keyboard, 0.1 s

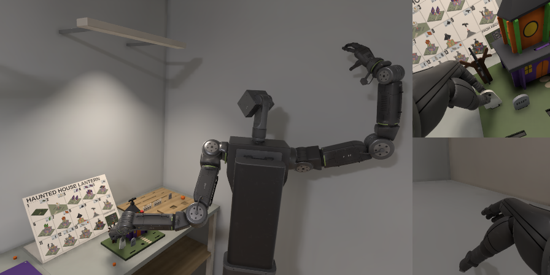R 622 -142 1181, -16 6 99, -45 -89 -2, 81, tips 13 -10 103, 18 89 104, 3 90 105, -11 90 102, -24 88 86. L -361 751 1093, 8 96 29, 87 7 -49, 0, tips 13 -33 105, 14 -45 106, 6 -37 56, -9 -34 50, -18 -34 46. Base. Camera 818, 1 21 98, 100 -6 0

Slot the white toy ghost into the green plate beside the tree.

L> a1 f3 s1
